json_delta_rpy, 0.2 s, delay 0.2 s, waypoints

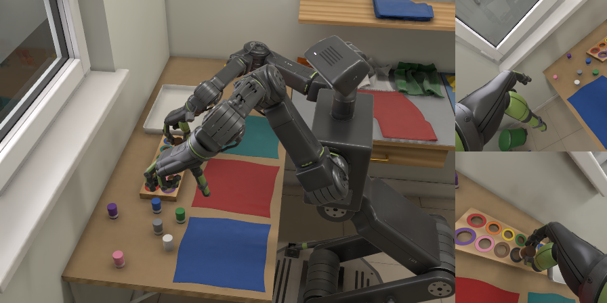R 539 -40 109, 0 0 -100, 100 -7 0, 21, tips 16 26 124, 24 61 125, 6 64 125, -10 43 56, -22 42 51. L 349 476 392, 0 0 -100, -100 0 0, 96, tips 15 12 123, 23 -106 124, 6 -106 125, -10 -40 66, -22 -39 60. Base. Camera 52 1250 1141, 19 -76 -62, -97 -23 -1

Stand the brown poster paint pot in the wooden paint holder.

{"right": {"position": {"x": 1.6, "y": 50.6, "z": -16.5}, "rotation": {"roll": 0.2, "pitch": 0.3, "yaw": 3.6}, "grip": 0.07, "thumb": {"thumb_x": 1.8, "thumb_y": 14.7, "thumb_z": -3.9}, "index": {"index_x": -1.0, "index_y": -7.5, "index_z": -1.9}, "middle": {"middle_x": 0.6, "middle_y": -6.7, "middle_z": -2.8}, "ring": {"ring_x": -0.5, "ring_y": -0.5, "ring_z": 0.5}, "little": {"little_x": 0.7, "little_y": -1.0, "little_z": 0.7}}, "left": {"position": {"x": 0.1, "y": -0.1, "z": 0.0}, "rotation": {"roll": 0.0, "pitch": -0.1, "yaw": 0.0}, "thumb": {"thumb_x": 0.0, "thumb_y": -0.3, "thumb_z": 0.1}, "index": {"index_x": -0.1, "index_y": -0.1, "index_z": -0.1}, "middle": {"middle_x": 0.1, "middle_y": 0.0, "middle_z": 0.0}, "ring": {"ring_x": -0.1, "ring_y": -0.1, "ring_z": 0.0}, "little": {"little_x": 0.3, "little_y": 0.0, "little_z": -0.2}}, "base": {"forward": 0.1, "left": -0.1, "turn_left": 0.0}}
